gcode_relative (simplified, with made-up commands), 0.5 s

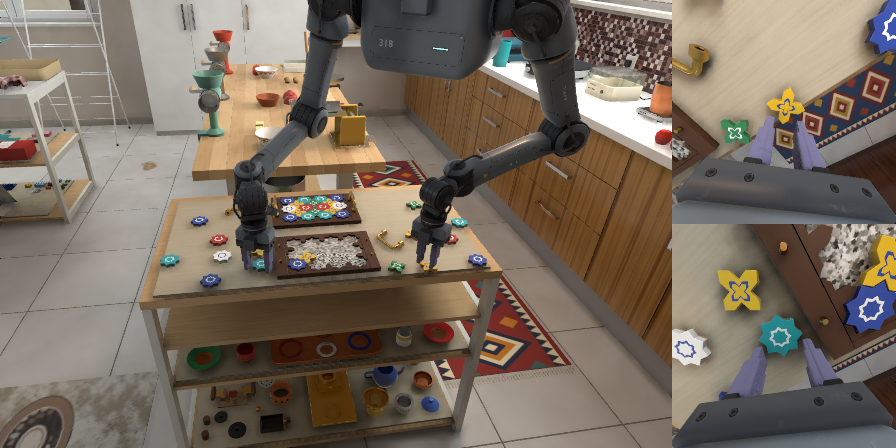R 356 -299 31, 0 0 -100, -24 97 0, 52. L 126 110 53, 0 0 -100, 13 99 0, 28. Base. Camera 1159 368 785, -76 -40 -51, -48 88 2

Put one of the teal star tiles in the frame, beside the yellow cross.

T1 G91 G1 X0.0 Y0.3 Z-0.6 A0.0 B0.0 C0.0 S34.1
